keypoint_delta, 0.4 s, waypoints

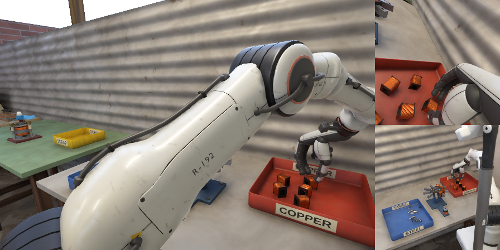R 421 352 662, 1 100 0, -20 0 98, 35, tips 21 38 177, 34 94 178, 10 95 178, -14 59 90, -31 56 82. Base. Camera 414, -1 24 97, 100 3 0

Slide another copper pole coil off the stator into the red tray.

R447435509500501504501500495t500500500i500499500m499500500r500498503l501500502 B500500500
